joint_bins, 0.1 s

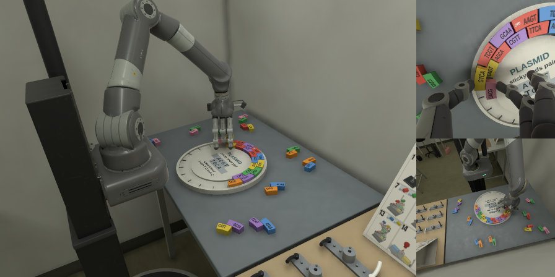R joints -54 37 -35 110 16 51 111, 521 211 73, -2 -3 -100, -54 -84 3, 44, tips 0 -35 176, 30 95 176, 0 32 178, -30 95 176. Torso joints 791. Base. Camera -64 -889 720, 37 80 -47, 88 -46 -9

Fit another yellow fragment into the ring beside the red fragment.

128 128 128 128 129 128 130 48 128 128 128 128 128 128 128 128 128 128 128 128 128 128 128 128
